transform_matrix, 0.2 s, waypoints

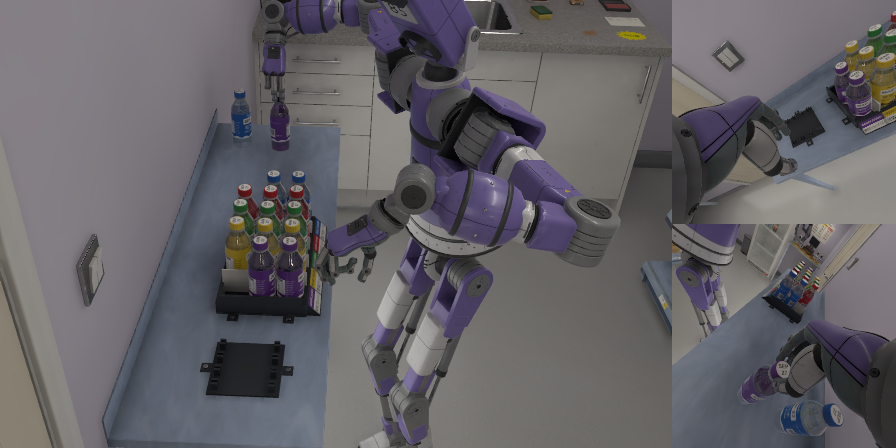R 183 -570 173, 0 1 -100, 42 91 1, 24, tips 15 27 124, 24 66 125, 6 66 125, -10 40 60. L 359 320 244, 0 0 -100, -94 34 0, 39, tips 15 -20 124, 24 -74 125, 6 -74 125, -10 -40 66. Base. Camera 791 1251 1082, -33 -75 -58, -92 38 3
right matrix: -0.910 0.416 0.003 0.183 0.416 0.909 0.013 -0.570 0.003 0.013 -1.000 0.173; gripper: 0.024; thumb: 0.015 0.027 0.124; index: 0.024 0.066 0.125; middle: 0.006 0.066 0.125; ring: -0.010 0.040 0.060
left matrix: -0.342 -0.940 0.002 0.359 -0.940 0.342 -0.003 0.320 0.002 -0.003 -1.000 0.244; gripper: 0.039; thumb: 0.015 -0.020 0.124; index: 0.024 -0.074 0.125; middle: 0.006 -0.074 0.125; ring: -0.010 -0.040 0.066
base: 0.000 0.000 0.000

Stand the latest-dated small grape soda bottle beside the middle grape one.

right matrix: -0.909 0.416 0.004 0.190 0.416 0.909 0.013 -0.557 0.002 0.013 -1.000 0.192; gripper: 0.010; thumb: 0.017 0.046 0.118; index: 0.023 0.056 0.122; middle: 0.006 0.057 0.122; ring: -0.010 0.041 0.058
left matrix: -0.342 -0.940 0.002 0.360 -0.940 0.342 -0.003 0.320 0.003 -0.003 -1.000 0.244; gripper: 0.040
base: 0.000 0.000 0.001
